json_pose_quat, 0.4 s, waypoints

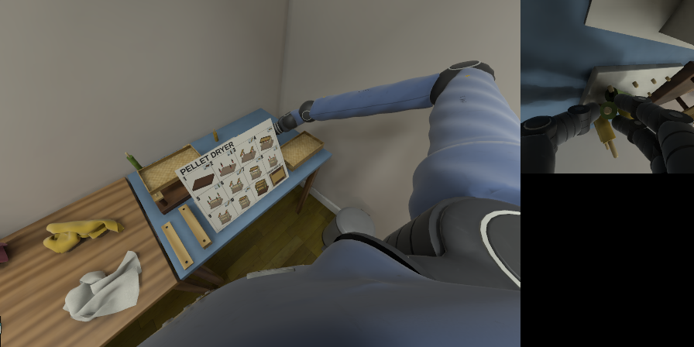R 793 -193 827, 28 75 -60, -64 61 46, 15, tips 0 -19 177, 15 18 179, -15 17 178. Base. Camera 126 -32 1480, 57 -20 -80, -33 -94 0
{"arm": {"position": [0.793, -0.193, 0.827], "rotation": [0.270, -0.264, 0.855, 0.355], "gripper": 0.015, "thumb": [0.000, -0.019, 0.177], "index": [0.015, 0.018, 0.179], "middle": [-0.015, 0.017, 0.178]}, "base": [0.000, 0.000, 0.000]}

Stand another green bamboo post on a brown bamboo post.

{"arm": {"rotation": [0.271, -0.267, 0.855, 0.352], "gripper": 0.000, "thumb": [0.000, -0.007, 0.172], "index": [0.015, 0.007, 0.175], "middle": [-0.015, 0.008, 0.175]}}
